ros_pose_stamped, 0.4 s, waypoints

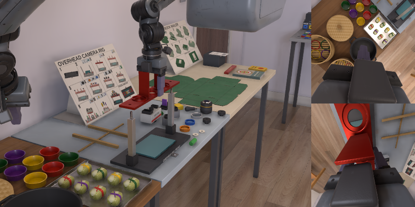R 344 -157 1016, 0 0 -100, 100 0 0, 60. L 376 421 1118, 33 -46 -83, -81 -59 0, 0. Base. Camera -333 1011 1480, 46 -81 -35, -87 -49 0
right_pose: {position: {x: 0.3435, y: -0.1566, z: 1.0160}, orientation: {x: -0.706, y: -0.709, z: 0.001, w: 0.002}}
right_gripper: {position: 0.0598}
left_pose: {position: {x: 0.3757, y: 0.4207, z: 1.1179}, orientation: {x: 0.851, y: -0.435, z: 0.263, w: 0.135}}
left_gripper: {position: 0.0000}
base: {forward: 0.0000, left: 0.0000, turn_left: 0.000}

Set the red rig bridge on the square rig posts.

right_pose: {position: {x: 0.3416, y: -0.1602, z: 1.0039}, orientation: {x: -0.709, y: -0.706, z: 0.002, w: -0.002}}
right_gripper: {position: 0.0481}
left_pose: {position: {x: 0.3757, y: 0.4207, z: 1.1178}, orientation: {x: 0.851, y: -0.435, z: 0.263, w: 0.135}}
left_gripper: {position: 0.0003}
base: {forward: 0.0000, left: -0.0001, turn_left: 0.000}
